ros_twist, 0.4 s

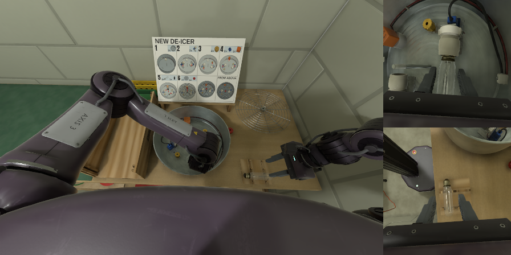R 274 -292 155, 0 38 -93, 100 0 0, 43. L 376 -27 44, 51 -2 -86, -65 -66 -38, 41. Base. Camera 122 -1 687, 51 2 -86, 3 -100 0

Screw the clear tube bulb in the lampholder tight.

right_twist: {linear: {x: 0.001, y: 0.000, z: 0.000}, angular: {x: 0.00, y: 0.00, z: 0.00}}
right_gripper: {position: 0.043}
left_twist: {linear: {x: 0.001, y: 0.002, z: -0.003}, angular: {x: -0.14, y: 0.15, z: 0.00}}
left_gripper: {position: 0.041}
cmd_vel: {linear: {x: 0.000, y: 0.000}, angular: {z: 0.000}}
